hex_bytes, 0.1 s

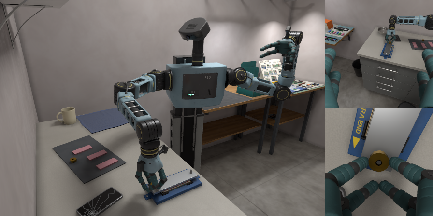R -44 519 602, 0 100 0, 76 0 -65, 25, tips 19 -21 131, 19 21 131, -19 8 127, -19 -8 127. L 529 110 1000, -68 30 -67, -71 -4 70, 112, tips 19 66 131, 19 -66 131, -19 -66 131, -19 66 131. Base. Camera 1440, 0 35 94, 100 1 0

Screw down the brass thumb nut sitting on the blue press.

7F57D87827E87AD7C79C18007D980080082280080085A8138007A6813800800800800800800000800800800800800800800800800800800800800800800
